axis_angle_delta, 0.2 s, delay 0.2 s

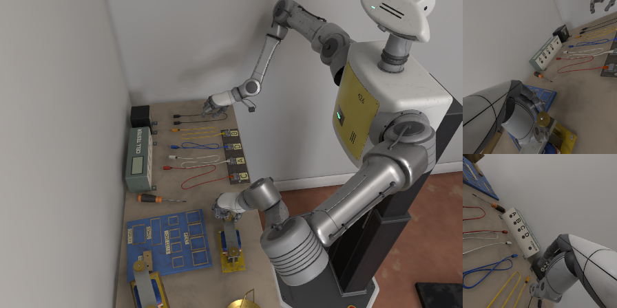R 522 -460 133, 48 -24 -84, 86 31 41, 22, tips 14 24 134, 17 77 135, 7 47 80, -11 43 71. L 505 73 117, 4 -2 -100, -87 50 -4, 32, tips 15 -26 134, 26 -74 136, 7 -75 135, -11 -43 71. Base. Camera 591 752 1109, -10 -70 -71, -99 14 0

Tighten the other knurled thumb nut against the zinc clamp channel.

right position: 0.0 0.0 0.0; gripper: 2.2; thumb: 0.0 0.0 0.0; index: 0.0 0.0 0.0; middle: 0.0 0.0 0.0; ring: 0.0 0.0 0.0
left position: 0.0 0.0 0.0; gripper: 2.1; thumb: 0.2 -0.8 0.0; index: 0.0 0.3 0.0; middle: 0.0 0.3 0.0; ring: 0.0 0.0 0.0
base: 0.0 0.0 0.0
